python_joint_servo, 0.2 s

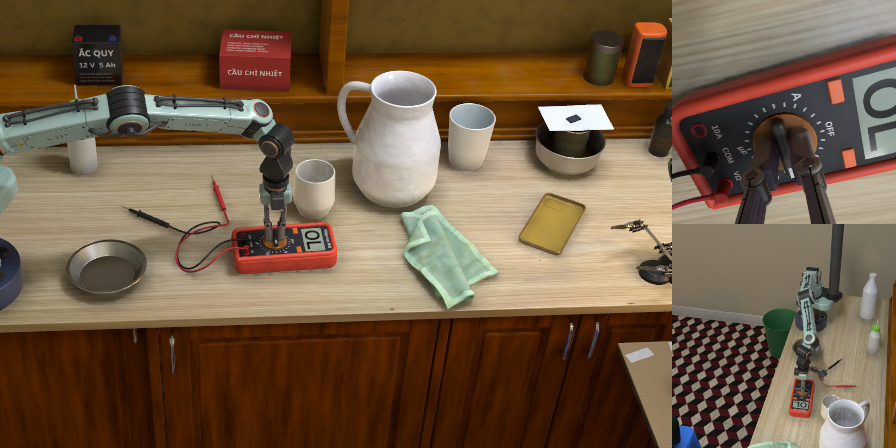R joints -22 73 25 44 45 56 56, 474 234 57, 0 0 -100, 92 39 0, 9. Camera 893 -1232 1368, -16 75 -64, 97 25 5
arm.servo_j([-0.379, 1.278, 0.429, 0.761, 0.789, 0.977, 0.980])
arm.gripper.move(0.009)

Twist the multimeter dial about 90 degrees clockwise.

arm.servo_j([-0.383, 1.283, 0.420, 0.752, 0.786, 0.988, 0.974])
arm.gripper.move(0.000)
